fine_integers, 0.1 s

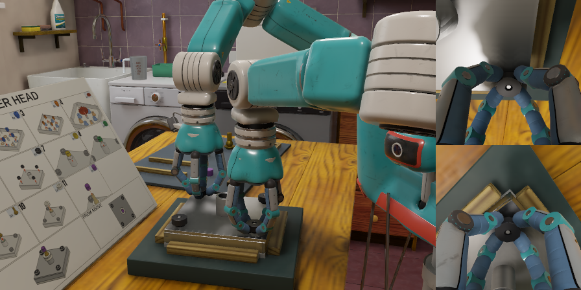R 475 -115 77, 0 0 -100, -93 36 0, 19, tips 0 -16 122, 15 0 122, 0 16 122, -17 0 122. L 420 46 76, 0 0 -100, -93 -36 -1, 20, tips 0 17 122, 16 0 123, 0 -16 122, -16 0 122. Base. Camera 606 666 383, -20 -94 -27, -98 21 -1
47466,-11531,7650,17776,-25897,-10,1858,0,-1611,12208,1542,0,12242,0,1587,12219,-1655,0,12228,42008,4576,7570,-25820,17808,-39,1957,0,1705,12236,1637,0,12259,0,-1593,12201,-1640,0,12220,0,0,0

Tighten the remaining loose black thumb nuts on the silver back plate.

47276,-11368,7651,10916,-29435,-5,386,0,-526,11655,-321,0,11168,0,-222,11156,128,0,11249,42002,4593,7518,-20655,23568,-55,416,0,870,11900,358,100,11649,100,-671,11784,-529,100,11708,0,0,-1
